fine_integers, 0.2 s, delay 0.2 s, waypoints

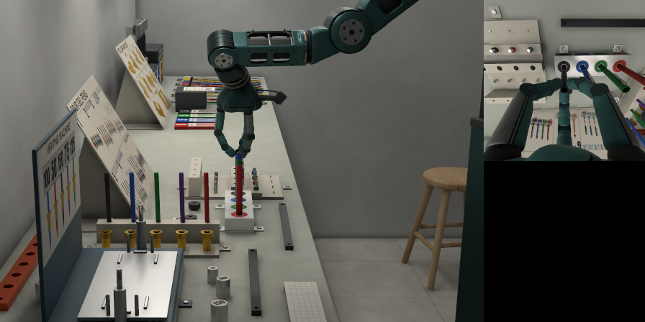R 320 425 134, 0 0 -100, -54 84 0, 9, tips 0 -13 153, 11 6 153, -12 7 153. Base. Camera -1227 1226 564, 86 -45 -25, -46 -89 1
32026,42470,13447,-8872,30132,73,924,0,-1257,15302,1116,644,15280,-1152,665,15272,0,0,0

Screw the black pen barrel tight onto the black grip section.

32096,42472,13437,-14774,27738,9,1621,0,-1655,15217,1384,783,15221,-1532,811,15169,25,-1,0
